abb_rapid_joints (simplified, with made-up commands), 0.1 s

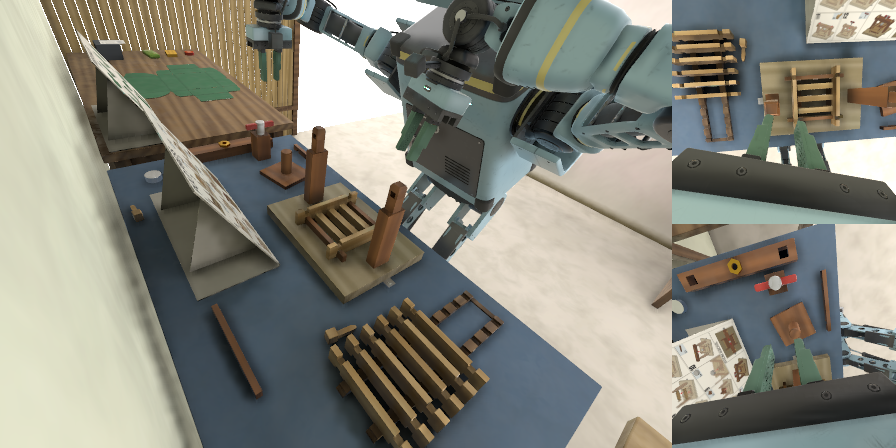R joints 153 74 -105 113 -74 103 -50, 420 -396 298, 1 0 -100, -100 1 -1, 28. L joints 148 40 -92 126 105 -85 69, 404 127 316, 24 -7 -97, -28 -96 0, 29. Torso joints 392. Base. Camera 849 453 567, -51 -57 -65, -80 59 11
T_ROB_R: MoveAbsJ [152.6,73.6,-104.7,112.5,-74.1,103.1,-50.0], v10, fine, tool0;
T_ROB_R: g_MoveTo 27.8;
T_ROB_L: MoveAbsJ [148.3,40.4,-92.5,126.0,105.4,-85.3,69.3], v10, fine, tool0;
T_ROB_L: g_MoveTo 29.2;
Set_torso [392.1];
Set_base [0.0,0.0,0.0];

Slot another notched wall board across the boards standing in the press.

T_ROB_L: MoveAbsJ [146.2,44.4,-91.1,125.1,106.6,-86.3,56.0], v200, fine, tool0;
